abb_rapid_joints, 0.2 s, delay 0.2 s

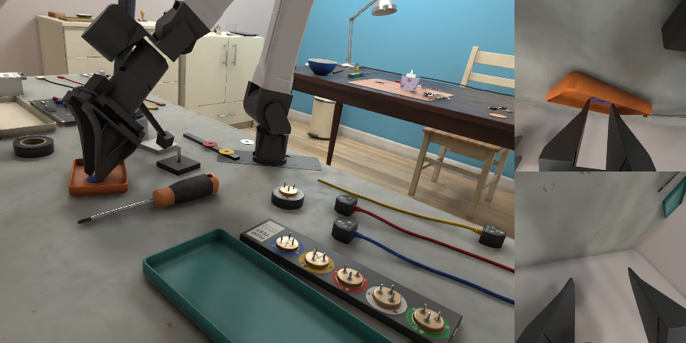R joints -27 -41 143 44 44 -10, 268 -273 123, 68 47 -57, -17 85 49, 75. L joints 68 -10 148 0 110 19, 217 28 17, 55 -46 -70, 66 75 3, 29. Camera 770 247 275, -92 4 -39, 0 100 9
T_ROB_R: MoveAbsJ [-26.8,-41.4,143.4,43.6,43.9,-9.6], vmax, fine, tool0;
T_ROB_R: g_MoveTo 75.0;
T_ROB_L: MoveAbsJ [68.4,-10.1,148.1,0.2,110.1,19.0], vmax, fine, tool0;
T_ROB_L: g_MoveTo 28.7;

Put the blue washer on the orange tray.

T_ROB_L: MoveAbsJ [68.4,-10.1,148.1,0.2,110.2,19.0], vmax, fine, tool0;
T_ROB_L: g_MoveTo 43.7;
